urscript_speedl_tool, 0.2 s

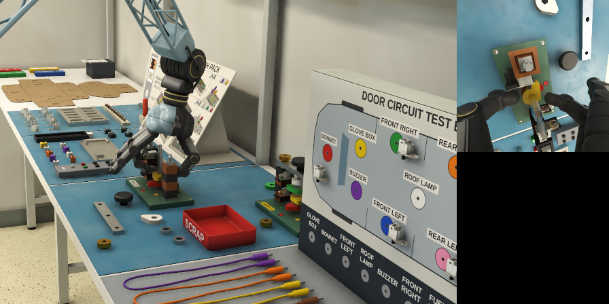R -149 510 1518, -19 98 -7, -97 -20 -17, 43, tips 0 -36 158, 30 108 170, 0 31 160, -30 106 170. Base. Camera 564, 1 28 96, 100 -4 0

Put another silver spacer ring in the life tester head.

speedl(in_tool([0.000, 0.000, 0.000, 0.00, 0.00, 0.00]), a=5)
rq_move(180)
set_thumb([0.000, 0.015, -0.001])
set_index([0.000, 0.029, -0.019])
set_middle([0.000, -0.005, 0.000])
set_ring([0.000, 0.033, -0.021])
set_base([0.000, 0.000, 0.00])
